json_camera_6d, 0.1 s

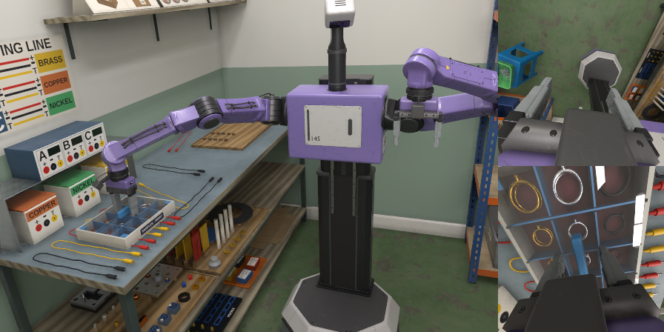R -431 153 1475, 8 92 37, 91 8 -41, 60. L 471 -70 1182, 8 93 37, -92 -8 39, 94. Base. Camera 714, -8 -92 -37
{"right": {"position": [-0.431, 0.153, 1.475], "rotation": [0.408, -0.372, 0.834, 0.910, 0.084, -0.407], "gripper": 0.060}, "left": {"position": [0.471, -0.070, 1.182], "rotation": [-0.392, 0.372, -0.842, -0.917, -0.077, 0.392], "gripper": 0.094}, "base": [0.000, 0.000, 0.000]}

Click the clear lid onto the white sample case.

{"right": {"position": [-0.433, 0.138, 1.470], "rotation": [0.408, -0.373, 0.833, 0.909, 0.084, -0.407], "gripper": 0.060}, "left": {"position": [0.471, -0.070, 1.182], "rotation": [-0.392, 0.372, -0.842, -0.917, -0.078, 0.392], "gripper": 0.094}, "base": [0.000, 0.000, 0.000]}
